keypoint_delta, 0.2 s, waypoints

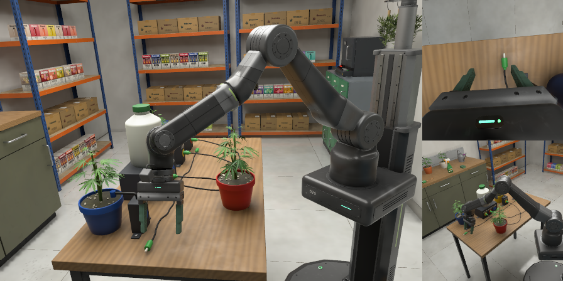R -154 463 689, -5 94 -33, -99 0 13, 82. Base. Camera 513, -2 32 95, 100 5 0

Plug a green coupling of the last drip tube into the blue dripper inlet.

R497505489498500499499500500 B500500500
